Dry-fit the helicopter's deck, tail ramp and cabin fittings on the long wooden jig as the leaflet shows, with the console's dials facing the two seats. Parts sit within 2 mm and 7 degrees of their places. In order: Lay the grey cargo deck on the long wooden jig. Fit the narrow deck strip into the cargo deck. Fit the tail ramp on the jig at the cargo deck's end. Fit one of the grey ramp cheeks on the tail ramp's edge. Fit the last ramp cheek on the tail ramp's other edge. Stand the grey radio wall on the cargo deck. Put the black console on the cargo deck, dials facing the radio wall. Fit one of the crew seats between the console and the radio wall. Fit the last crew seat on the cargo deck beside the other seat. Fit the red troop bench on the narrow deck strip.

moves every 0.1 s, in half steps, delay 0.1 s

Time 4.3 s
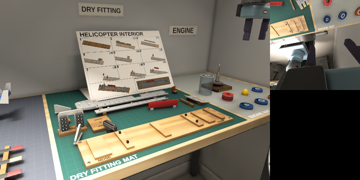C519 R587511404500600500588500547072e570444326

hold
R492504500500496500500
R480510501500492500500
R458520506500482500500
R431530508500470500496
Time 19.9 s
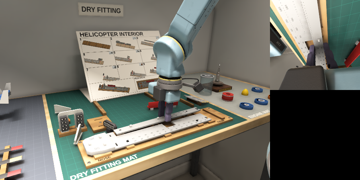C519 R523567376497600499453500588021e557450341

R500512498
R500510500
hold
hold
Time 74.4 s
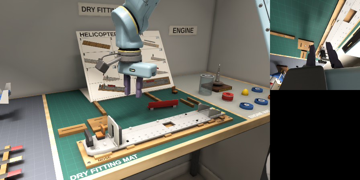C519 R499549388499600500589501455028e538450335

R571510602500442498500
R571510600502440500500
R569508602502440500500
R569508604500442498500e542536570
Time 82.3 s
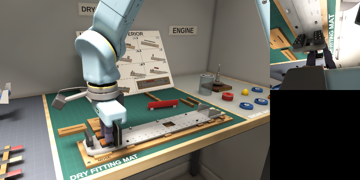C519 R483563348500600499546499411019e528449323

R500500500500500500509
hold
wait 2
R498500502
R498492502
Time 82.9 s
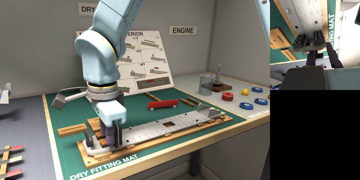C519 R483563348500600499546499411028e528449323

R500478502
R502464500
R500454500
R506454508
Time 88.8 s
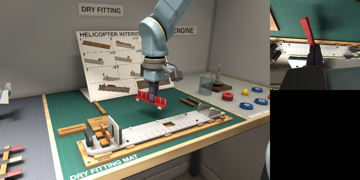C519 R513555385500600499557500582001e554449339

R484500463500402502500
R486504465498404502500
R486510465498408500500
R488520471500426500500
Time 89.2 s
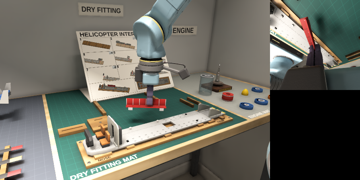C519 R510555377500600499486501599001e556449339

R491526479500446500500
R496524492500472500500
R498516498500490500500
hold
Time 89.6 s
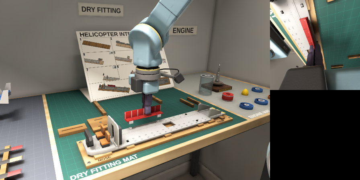C519 R508560374500600499453501588001e555450342

hold
R500500500
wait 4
R502506500
R502514500502500502500
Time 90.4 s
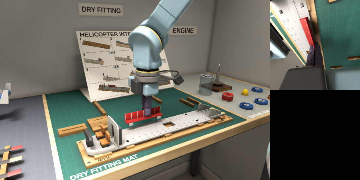C519 R508561373500600499453501588001e555451343

R500518500
R500516500
R500510500
hold
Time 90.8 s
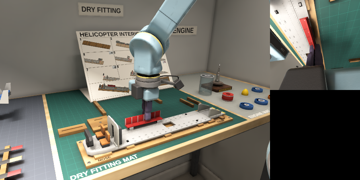C519 R508564374499600500453500588001e554452345

hold
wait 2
R500502500500500500510
R500502500500500500506
hold
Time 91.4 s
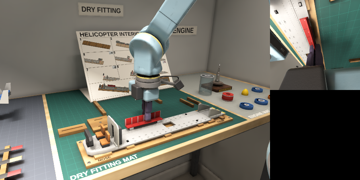C519 R508564373500600500453500588012e554452345

hold
hold
R502498498
R502484496
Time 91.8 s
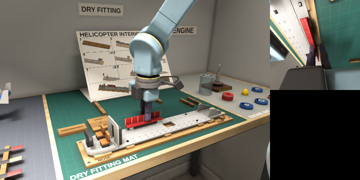C519 R508564373500600500453500588012e554452345

R500462498
R500442500500500500513
R500432500
R504428494500500500525
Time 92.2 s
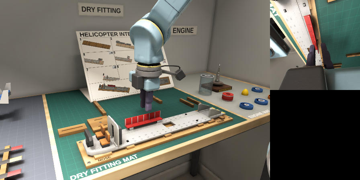C519 R509553373499600500453500588025e557447336

R509426486
R517430475498500500523
R526440463
R530448456500500500521
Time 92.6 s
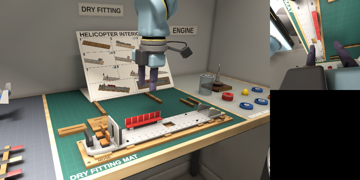C519 R512538368499600500453500588055e558442316

R531454452
R526464459500500500511
R519476473
R511488485
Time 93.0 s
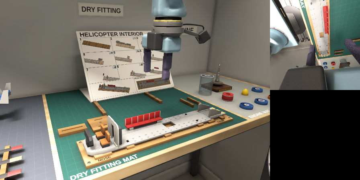C519 R518530359499600500453499588072e552440295

hold
hold
hold
hold
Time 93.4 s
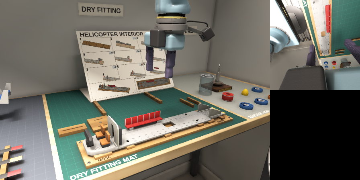C519 R519529359499600500453500588072e551440294

hold
hold
hold
hold
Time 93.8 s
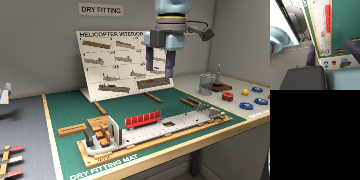C519 R519529359499600500453500588072e552440294

hold
hold
hold
hold
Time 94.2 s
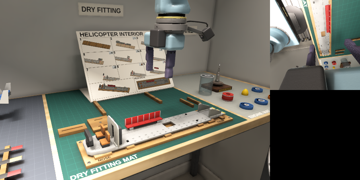C519 R519529359499600500453500588072e552440294

done
